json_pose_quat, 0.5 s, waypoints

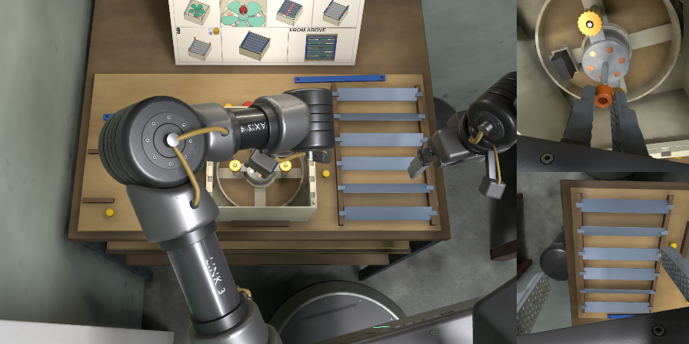R 355 -126 256, 0 0 -100, 0 100 0, 110. L 489 160 126, 17 17 -97, -72 70 0, 17. Base. Camera 168 260 1045, 30 -9 -95, -25 -97 1
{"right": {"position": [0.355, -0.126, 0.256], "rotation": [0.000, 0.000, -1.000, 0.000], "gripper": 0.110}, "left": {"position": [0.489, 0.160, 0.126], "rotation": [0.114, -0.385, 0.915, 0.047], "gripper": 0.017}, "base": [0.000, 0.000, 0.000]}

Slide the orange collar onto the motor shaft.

{"right": {"position": [0.355, -0.126, 0.257]}, "left": {"position": [0.490, 0.160, 0.120], "rotation": [0.113, -0.384, 0.915, 0.048], "gripper": 0.000}}
